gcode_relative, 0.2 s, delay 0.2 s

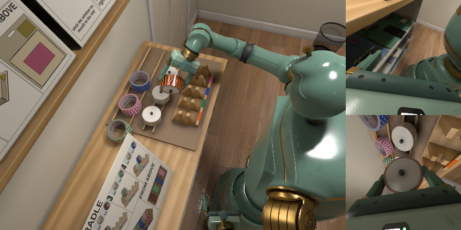R 536 -163 1038, 32 54 -78, -80 -28 -53, 94. L 218 160 796, 34 -81 -47, -93 -37 -4, 110. Camera 306 414 1823, 19 -47 -86, -94 -35 -1

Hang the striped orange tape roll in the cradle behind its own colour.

T1 G91 G1 X-25.0 Y4.5 Z-9.1 A4.0 B3.6 C-3.4 S83.9
